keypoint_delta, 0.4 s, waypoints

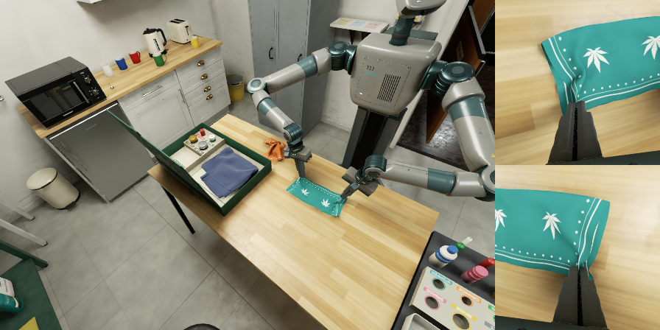R 181 942 763, 20 97 -17, -72 26 64, 2. L 352 941 622, -20 96 18, -72 -27 64, 2. Base. Camera 978, -8 74 67, 99 11 0

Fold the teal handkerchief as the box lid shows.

R503515503496501503502499497 L504515506504503495498500500 B500500500
